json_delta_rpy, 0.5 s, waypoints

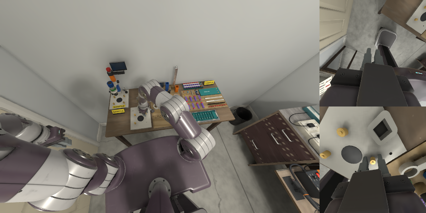R 473 -16 30, 1 0 -100, 79 -62 1, 30. L 232 371 378, 0 0 -100, 14 -99 0, 13. Base. Camera 8 -17 892, 50 -14 -86, -27 -96 0

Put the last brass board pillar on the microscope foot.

{"right": {"position": {"x": -2.7, "y": -5.1, "z": 33.0}, "rotation": {"roll": 0.0, "pitch": 0.7, "yaw": -0.4}}, "left": {"position": {"x": 0.3, "y": 0.1, "z": -0.4}, "rotation": {"roll": 0.0, "pitch": 0.0, "yaw": -0.2}}}
